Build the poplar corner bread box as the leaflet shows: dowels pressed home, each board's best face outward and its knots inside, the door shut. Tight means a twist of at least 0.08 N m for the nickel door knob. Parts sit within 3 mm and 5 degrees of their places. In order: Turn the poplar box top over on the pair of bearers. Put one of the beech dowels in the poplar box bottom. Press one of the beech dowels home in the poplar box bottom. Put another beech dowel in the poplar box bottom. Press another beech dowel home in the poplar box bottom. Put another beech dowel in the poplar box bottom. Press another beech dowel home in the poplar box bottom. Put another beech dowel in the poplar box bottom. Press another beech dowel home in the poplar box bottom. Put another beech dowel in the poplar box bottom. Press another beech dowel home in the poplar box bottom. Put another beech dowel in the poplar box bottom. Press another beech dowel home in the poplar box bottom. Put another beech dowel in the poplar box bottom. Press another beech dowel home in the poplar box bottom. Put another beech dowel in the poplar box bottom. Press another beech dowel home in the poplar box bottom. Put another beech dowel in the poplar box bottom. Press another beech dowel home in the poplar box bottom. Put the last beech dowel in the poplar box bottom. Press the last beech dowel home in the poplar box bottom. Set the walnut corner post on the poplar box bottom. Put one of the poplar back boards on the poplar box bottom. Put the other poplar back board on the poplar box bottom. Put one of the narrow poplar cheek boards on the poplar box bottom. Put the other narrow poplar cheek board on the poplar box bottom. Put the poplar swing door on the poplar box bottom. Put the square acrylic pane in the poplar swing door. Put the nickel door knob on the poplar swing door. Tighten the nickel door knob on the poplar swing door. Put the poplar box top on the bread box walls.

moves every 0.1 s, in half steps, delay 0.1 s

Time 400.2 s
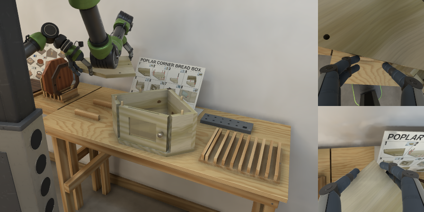C525 R452597626521593531592493460052t500465645i512528646m488541647e446570520 L412600560524588541591494459051t500535645i512467646m488467647e330584483

hold
hold
Li500499501
hold
hold
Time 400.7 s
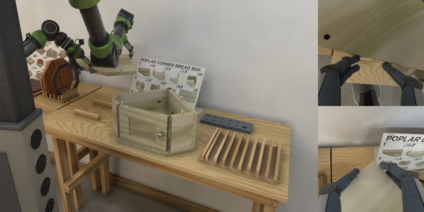C525 R452595626520593530592492461052t500465645i512528646m488541647e446569521 L413598559524588541591494460050t500535645i512467647m488467647e331584484

Lt500500501 B496496500
L507488521 B490489501
B482480501
L515486512507492496500 B475473501
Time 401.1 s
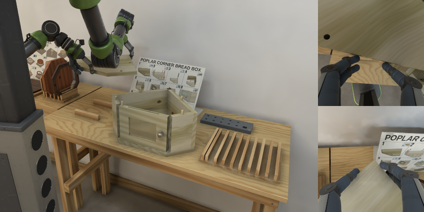C525 R453595624521593530592492461052t500465645i512528646m488541647e448569519 L414598558524588541591493460050t500534645i512466647m488467647e333584482

Lt500501501 B468466501
B463460502
R494502475 B459456502
B456453502
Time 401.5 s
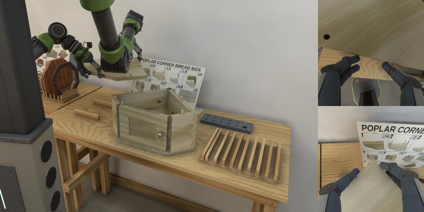C525 R470595605520593530592492462052t500465645i512528646m488541647e464570499 L431598538524588541592494461050t500534646i512466647m488467647e349584462

Li500501500 B455451502
B454451502
R489504479 Lt500501500 B455452502
B457454502
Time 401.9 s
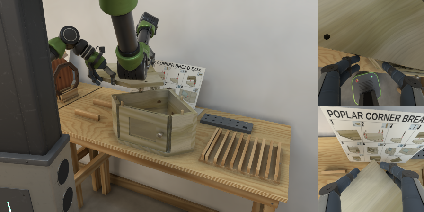C525 R486595586520593530592493462052t500465645i512528646m488541647e478569484 L447598519523588541592494461050t500534646i512467647m488467647e364584446

B461457502
B465462501
B471468501
B477475501
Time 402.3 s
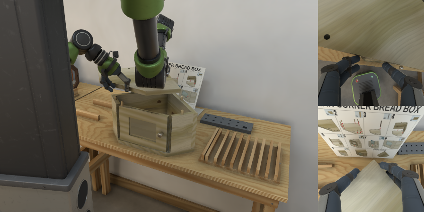C525 R502595568520593531592493463052t500465645i512528646m488541647e495569465 L464598501523588541592494462050t500535645i512467647m488467647e381584426

R482504483496496501500 B484483501
B491491500
hold
R483504480
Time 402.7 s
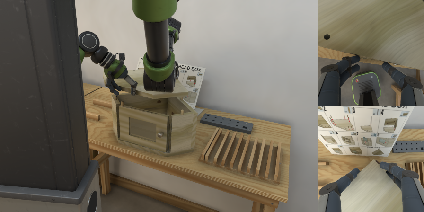C525 R507595562520593531593493463052t500465645i512528646m488541647e502569457 L469598495523588541592494462050t500535645i512467647m488467647e388584418

hold
hold
hold
hold
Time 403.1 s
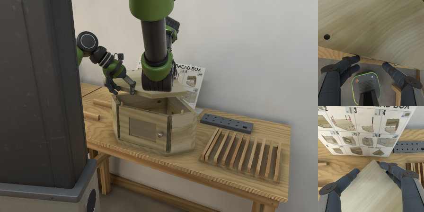C525 R506595563520593531593492463052t500465645i512528646m488541647e502569457 L468598496523588541592494462050t500535645i512467647m488467647e388584418

Lt500499500
hold
hold
hold
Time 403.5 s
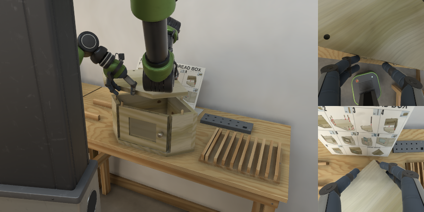C525 R507595562520593531592493463052t500465645i512528646m488541647e502569457 L469598495523588541592494462050t500534645i512467647m488467647e388584418

R492506477494494502500 L513492519t500500501i500501500
R499510473494492502500 L523494513504490494500
R511518471495488504500 L544502506505486496500
R519526468495486504500 L559510501507482496500
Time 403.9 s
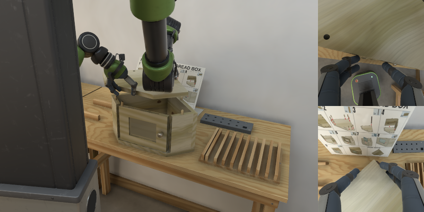C525 R507595562520593531593492464052t500465645i512528646m488541647e502569457 L470599495523588541592493462050t500534646i512467647m488467647e388584418

R523530469494484502500 L569514498507480496500
R523530469494484502500 L567514499507480496500
R518526471496486501500 L554508505
R510520473496488501500 L541502509506486494500
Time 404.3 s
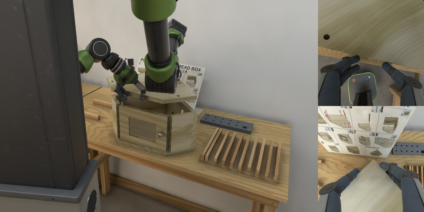C525 R512599561518593532595493469052t500465645i512528646m488541647e504570456 L479603491520588542595494468050t500534646i512467647m488467647e390584419

Li500501499
hold
hold
Li500501500
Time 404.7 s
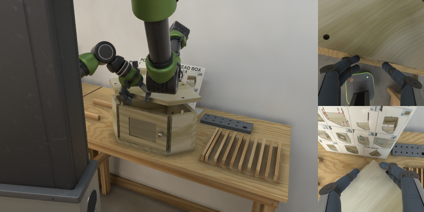C525 R514601561517593533596493472052t500465645i512528646m488541647e505570455 L483604490520588543595493470050t500534646i512467646m488467647e391584420

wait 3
R490508478 L505492521t500499500i500502501
R489514479 L503498522
R489524479494494502500 L503506522505490496500
R487534479492494503500 L503514522
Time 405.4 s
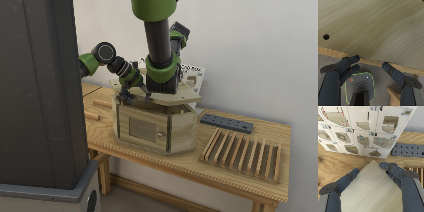C525 R514601561517593533596492472052t500465645i512528646m488541647e506570455 L483605490520588543595493470050t500534646i512466647m488467647e391584420

R485538480 L504518524
R485538482492494501500 L504518524505490496500
R487530481 L504512524
R487522479 L504506524
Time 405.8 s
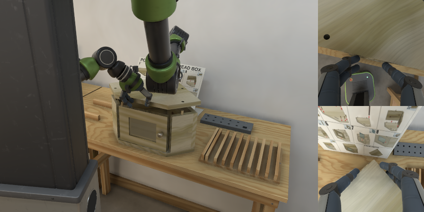C525 R514606561517593531596492473052t500465645i512528646m488541647e505570455 L483609491519589542596493471050t500534646i512467647m488467647e390584420

hold
R490510476
hold
hold
